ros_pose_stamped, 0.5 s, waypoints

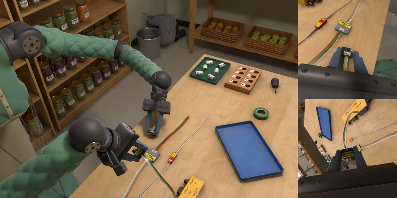R 817 188 222, 14 62 -77, -15 -75 -64, 32. L 652 413 29, 38 -70 -60, -89 -46 -1, 32. Camera 1231 -161 874, -55 53 -64, 73 69 -5
right_pose: {position: {x: 0.8174, y: 0.1880, z: 0.2219}, orientation: {x: -0.935, y: 0.096, z: -0.038, w: 0.338}}
right_gripper: {position: 0.0323}
left_pose: {position: {x: 0.6516, y: 0.4132, z: 0.0286}, orientation: {x: 0.765, y: -0.466, z: 0.383, w: 0.225}}
left_gripper: {position: 0.0319}

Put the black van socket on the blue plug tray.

right_pose: {position: {x: 0.8172, y: 0.1876, z: 0.2220}, orientation: {x: -0.935, y: 0.097, z: -0.039, w: 0.338}}
right_gripper: {position: 0.0000}
left_pose: {position: {x: 0.6655, y: 0.3696, z: 0.1103}, orientation: {x: 0.800, y: -0.422, z: 0.411, w: 0.117}}
left_gripper: {position: 0.0001}
